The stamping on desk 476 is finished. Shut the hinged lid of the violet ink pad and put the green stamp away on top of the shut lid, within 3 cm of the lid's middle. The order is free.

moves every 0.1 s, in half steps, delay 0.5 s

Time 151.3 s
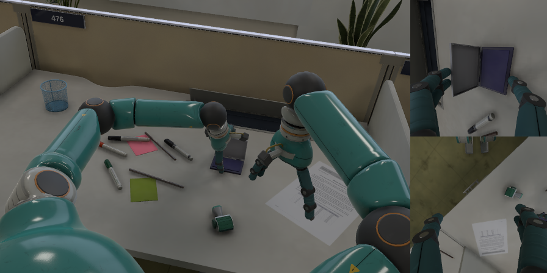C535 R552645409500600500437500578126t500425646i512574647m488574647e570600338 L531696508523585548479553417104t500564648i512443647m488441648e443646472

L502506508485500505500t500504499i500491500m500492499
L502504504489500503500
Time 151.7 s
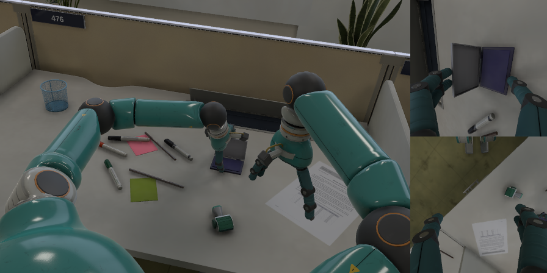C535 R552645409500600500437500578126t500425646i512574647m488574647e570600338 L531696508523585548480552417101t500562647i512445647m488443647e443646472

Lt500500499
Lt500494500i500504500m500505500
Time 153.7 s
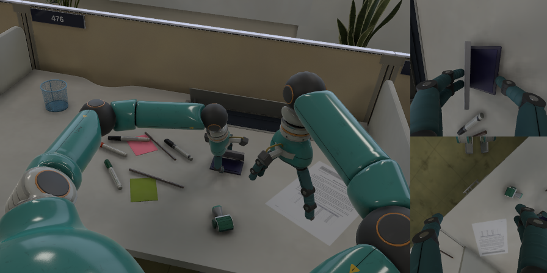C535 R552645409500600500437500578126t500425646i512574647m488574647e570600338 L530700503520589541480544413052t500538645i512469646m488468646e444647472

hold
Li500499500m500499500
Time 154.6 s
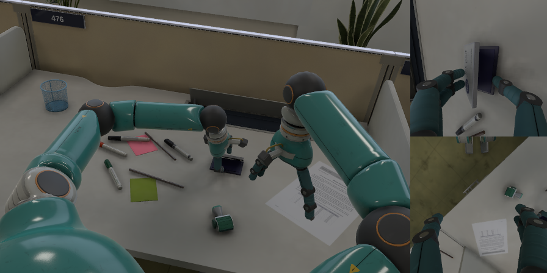C535 R552645409500600500437500578126t500425646i512574647m488574647e570600338 L530700502521589540480544413049t500534645i512467647m488467647e443647472

L498518485473500507500
L497520489473500507500
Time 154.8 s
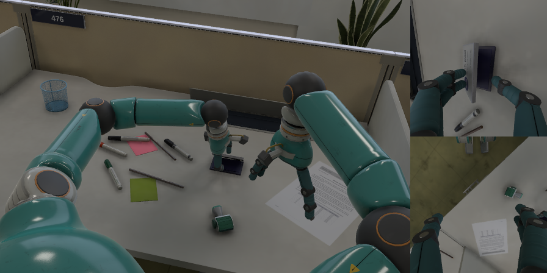C535 R552645409500600500437500578126t500425646i512574647m488574647e570600338 L529697500518592535480538410043t500530645i512471646m488471646e444645472

L499520495473500507500
L499520497476500504500
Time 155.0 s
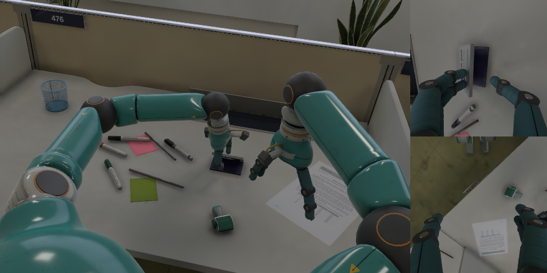C535 R552645409500600500437500578126t500425646i512574647m488574647e570600338 L529695497517595526479529406042t500530645i512471646m488471646e445644472

L499520497487500502500
L499522497
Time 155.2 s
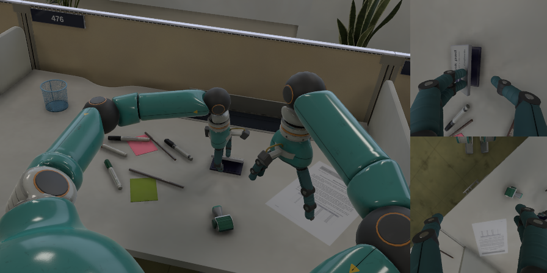C535 R552645409500600500437500578126t500425646i512574647m488574647e570600338 L528696494514598516479518404044t500531645i512470647m488470646e447645471

L499526497499500502500
L498528499
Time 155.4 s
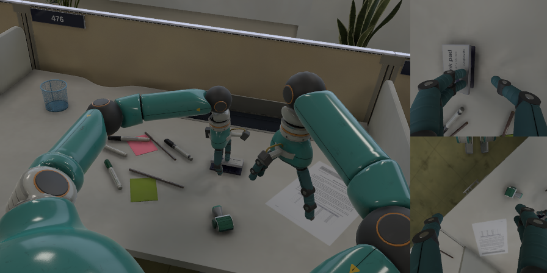C535 R552645409500600500437500578126t500425646i512574647m488574647e570600338 L528698493512599505479507403044t500531645i512470647m488470646e449646471

Lm500500502
L498524496m500500503
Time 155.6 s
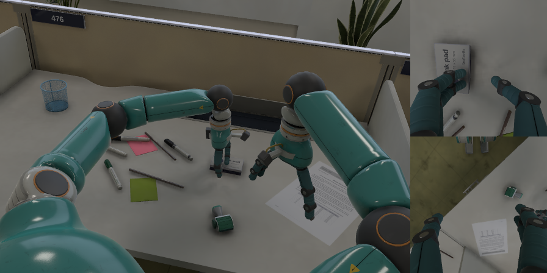C535 R552645409500600500437500578126t500425646i512574647m488574647e570600338 L528700492510599496479498402044t500531645i512470646m488470646e451647470

Lm500500504
hold
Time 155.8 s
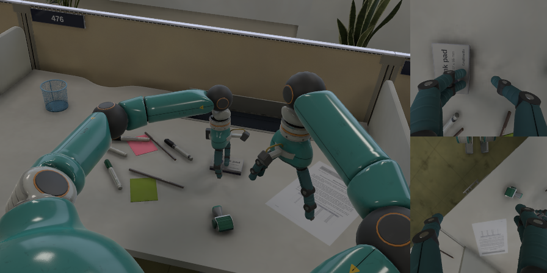C535 R551645409500600500437500578126t500425646i512574647m488574647e570600338 L528700492510599495479497402044t500531645i512470646m488470645e452648470

L498522496m500499504
L498514496m500499504
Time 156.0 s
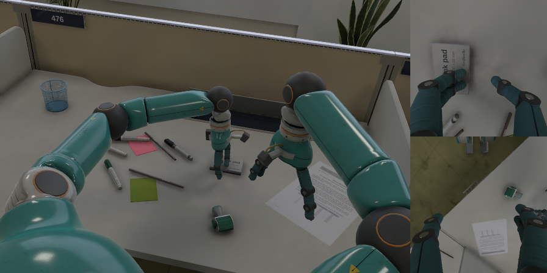C535 R551645409500600500437500578126t500425646i512574647m488574647e570600338 L528701492510599496479498402044t500531645i512470646m488470644e452648470

L498504496
L498494499m500499503
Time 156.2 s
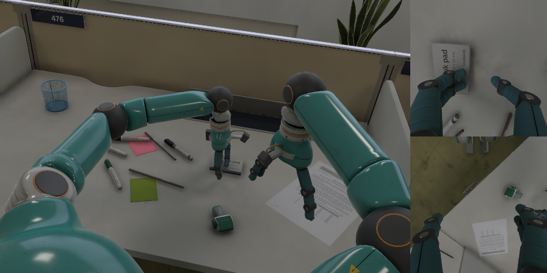C535 R551645409500600500437500578126t500425646i512574647m488574647e570600338 L528701492510599496479498402044t500531645i512470646m488471644e452648470

L498480499496504500500
L500462496498512499500
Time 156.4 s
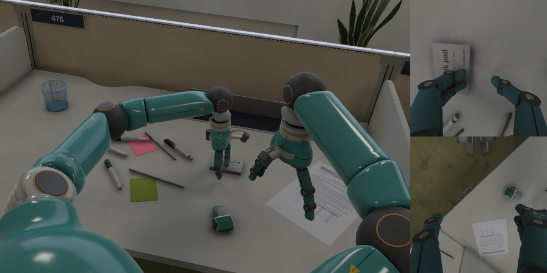C535 R551645409500600500437500578126t500425646i512574647m488574647e570600338 L528701492510599496479499402043t500531645i512470646m488471645e452648470

L499452490502520501500m500501498
L499452478503528502500
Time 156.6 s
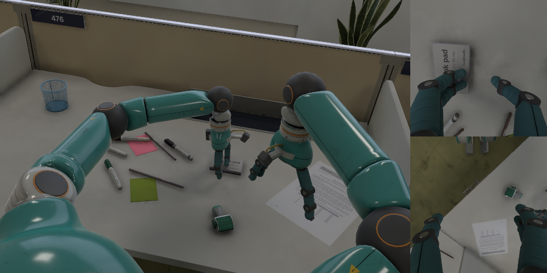C535 R551645409500600500437500578126t500425646i512574647m488574647e570600338 L528701492510599496479498402044t500531645i512470646m488470646e452648470

L497460466503534502500
L497470454503536502500
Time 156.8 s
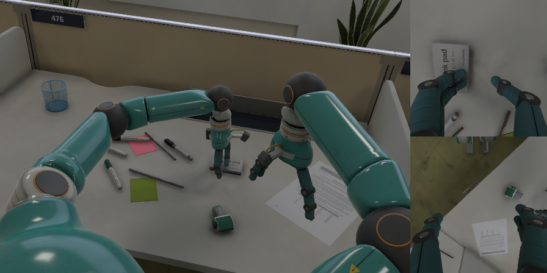C535 R552645409500600500437500578126t500425646i512574647m488574647e570600338 L528700492509599495479497402044t500531645i512470646m488470648e452647470

L497482447503534502500
L497492442503534502500
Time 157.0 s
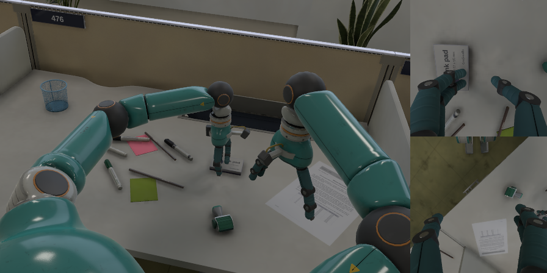C535 R552645409500600500437500578126t500425646i512574647m488574647e570600338 L528696492509599494475496403044t500531645i512470646m488469649e452646470

L497498440503536502500
L497500440503536502500
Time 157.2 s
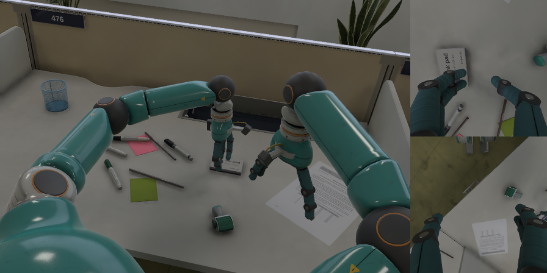C535 R552645409500600500437500578126t500425646i512574647m488574647e570600338 L528691489508600494465497406044t500531645i512470646m488471648e452643470

L498500441502536504500
L498500441502536504500
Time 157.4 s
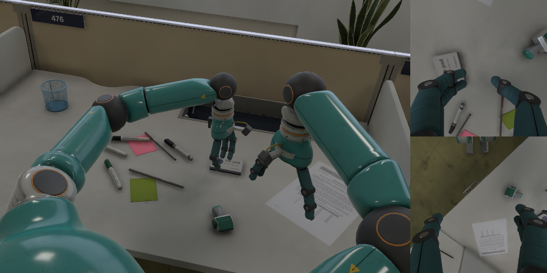C535 R552645409500600500437500578126t500425646i512574647m488574647e570600338 L527687485506600495453498412044t500531645i512470646m488471647e452642471

L498502441503536502500
L496506441503536502500
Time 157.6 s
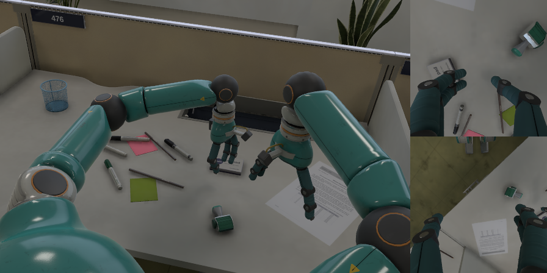C535 R552645409500600500437500578126t500425646i512574647m488574647e570600338 L527686478505600496442499419044t500531645i512470646m488470647e451642471

L495514446503534502500
L498524457502530501500
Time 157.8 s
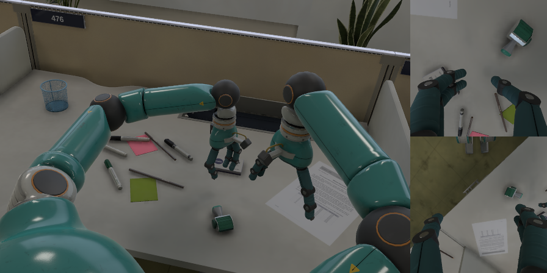C535 R552645409500600500437500578126t500425646i512574647m488574647e570600338 L526686472504600497431500428044t500531645i512470646m488470647e451642471

L499530467501526503500
L501526479501520503500
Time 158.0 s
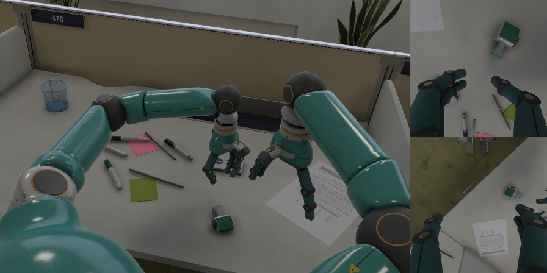C535 R552645409500600500437500578126t500425646i512574647m488574647e570600338 L526686465502600497422500438044t500531645i512470646m488470647e452642471

L502516489500512500500
L500508496500506500500
